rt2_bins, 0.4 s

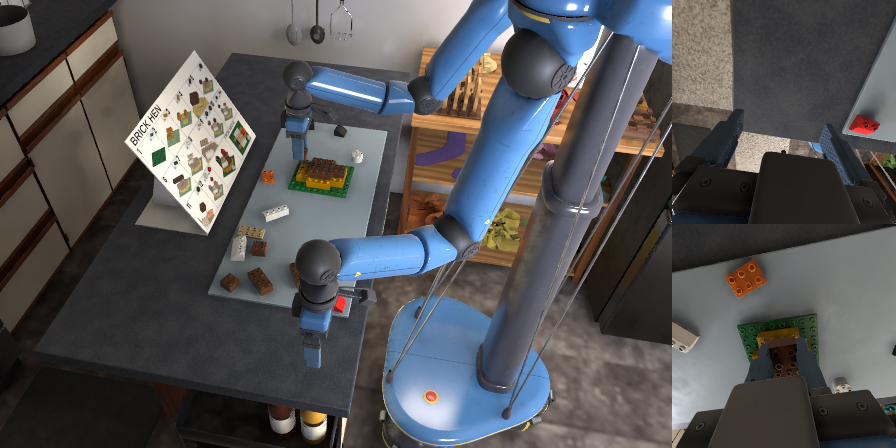R 550 -98 997, 0 0 -100, 1 -100 0, 30. L 379 470 998, 0 0 -100, 0 -100 0, 94. Base. Camera 251 1058 1910, 12 -70 -71, -98 -19 2

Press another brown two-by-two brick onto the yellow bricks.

0 122 134 112 128 128 125 255 128 128 128 128 128 128 0 128 128 128
